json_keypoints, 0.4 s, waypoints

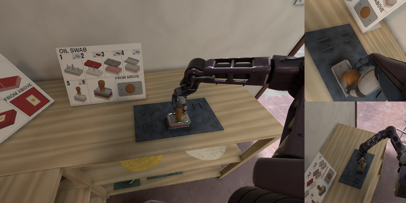R 439 -249 110, -41 -8 -91, 89 20 -42, 35, tips 12 16 104, 20 63 105, 5 63 105, -9 34 53, -17 33 48. Camera 128 -26 542, 66 -20 -72, -29 -96 0
{"arm": {"points": [488.7, -238.5, 218.3, 414.8, -253.8, 121.1, 463.3, -243.2, 98.0], "thumb": [11.7, 15.9, 104.2], "index": [19.9, 63.0, 105.3], "middle": [4.8, 63.4, 104.7], "ring": [-8.6, 34.1, 52.8], "little": [-17.5, 32.7, 48.0]}}

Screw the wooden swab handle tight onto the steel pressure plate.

{"arm": {"points": [477.5, -283.2, 217.8, 425.5, -238.1, 117.6, 453.0, -261.7, 100.7], "thumb": [14.7, 36.4, 99.3], "index": [19.1, 51.0, 103.4], "middle": [4.5, 51.5, 101.8], "ring": [-8.5, 34.0, 49.9], "little": [-17.3, 32.7, 45.1]}}
